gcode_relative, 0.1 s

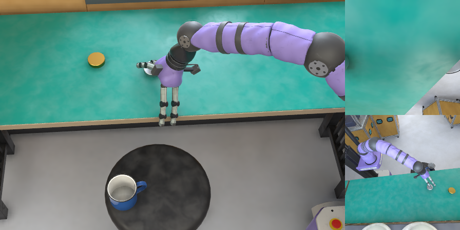R 699 -327 790, 40 7 -91, -27 96 -4, 126, tips 19 -101 127, 18 102 129, -18 102 129, -18 -102 129. Camera 724 473 1966, -5 -53 -85, -100 7 2

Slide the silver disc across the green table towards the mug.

G91 G1 X-0.4 Y14.7 Z2.2
